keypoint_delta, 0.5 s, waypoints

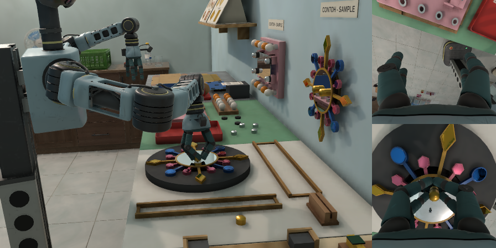R 22 428 1063, 6 98 -21, -96 0 -27, 0, tips 19 -9 128, 19 5 126, -19 17 131, -19 -16 131. L -244 261 1650, 0 100 0, 34 0 -94, 112, tips 19 66 131, 19 -66 131, -19 -66 131, -19 66 131. Base. Camera 488, -1 29 96, 100 4 0

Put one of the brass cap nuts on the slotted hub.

R511500496443501483438501559t500492503i500512505m500500501r500499500 L500500500 B500500500
